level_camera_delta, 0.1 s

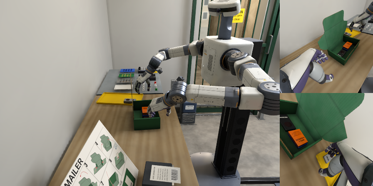R 8 562 1264, 1 99 11, -91 5 -40, 62, tips 15 8 125, 21 85 126, 4 85 125, -12 85 122, -27 88 109. L 90 495 836, 16 91 39, 92 1 -40, 54, tips 15 -12 124, 21 -82 126, 4 -82 126, -13 -82 121, -28 -84 109. Base. Camera 1528, -1 42 91, 100 3 0

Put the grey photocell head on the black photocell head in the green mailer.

R490507543493476495500t500500500i500501500m500501500r500500500l500499500 L500500500500500500501t500500500i500500500m500500500r500500500l500501500 B500500500
